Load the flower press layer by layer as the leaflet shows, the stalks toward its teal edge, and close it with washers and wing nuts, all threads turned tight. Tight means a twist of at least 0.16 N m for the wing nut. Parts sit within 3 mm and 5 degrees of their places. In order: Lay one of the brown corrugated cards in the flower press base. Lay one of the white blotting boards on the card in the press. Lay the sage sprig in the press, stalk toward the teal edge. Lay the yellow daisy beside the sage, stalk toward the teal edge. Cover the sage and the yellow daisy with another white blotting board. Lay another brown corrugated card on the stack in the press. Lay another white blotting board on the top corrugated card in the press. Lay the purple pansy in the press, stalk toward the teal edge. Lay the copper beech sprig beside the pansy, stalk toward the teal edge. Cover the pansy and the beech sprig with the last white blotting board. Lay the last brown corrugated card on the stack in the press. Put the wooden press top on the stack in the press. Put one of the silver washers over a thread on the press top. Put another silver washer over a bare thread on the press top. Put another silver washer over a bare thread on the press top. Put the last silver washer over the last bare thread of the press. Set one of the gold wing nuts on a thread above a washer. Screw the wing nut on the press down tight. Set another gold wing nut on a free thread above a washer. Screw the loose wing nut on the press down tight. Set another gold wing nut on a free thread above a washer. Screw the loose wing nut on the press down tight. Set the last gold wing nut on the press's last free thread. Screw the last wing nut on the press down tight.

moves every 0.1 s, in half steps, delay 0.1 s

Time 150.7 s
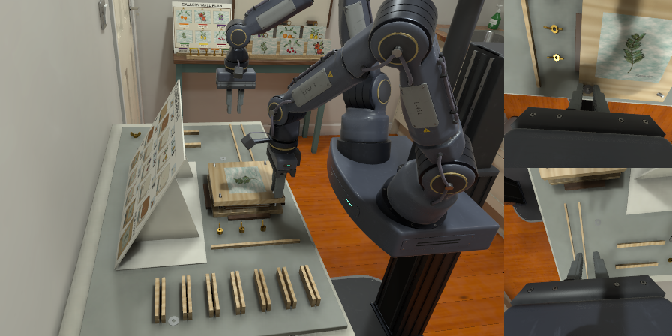C532 R494626531500600500402500481020e560524535 L526647457499600500482500598024e564533416

hold
hold
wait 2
R500510494500500500511 L501476497
R495526487 L500452487500500500494
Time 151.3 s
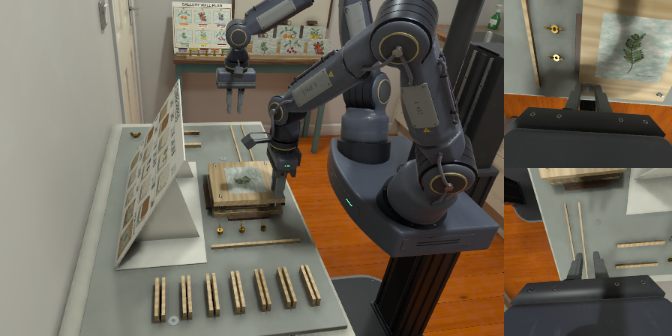C532 R494626531500600500402500481020e560524535 L526647457499600500482500598026e564533416

R489552476 L491446450
R483574466 L482454413
R480592456 L474458386
R479592454 L474460380
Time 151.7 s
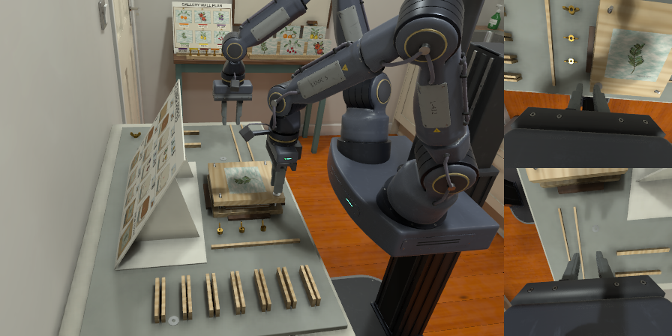C532 R493634528500600500402500481031e552528530 L524638450499600500482500598020e572530409

R485578463498502501500 L475460375
R489550476 L475464383
R496524489 L481470405
L488478430
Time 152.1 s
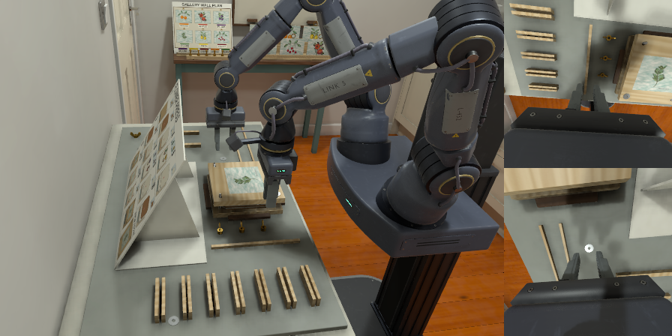C532 R488652519500600500402500482031e540536523 L518629422499600500482500598020e581529401

L493488462
hold
hold
L503498501
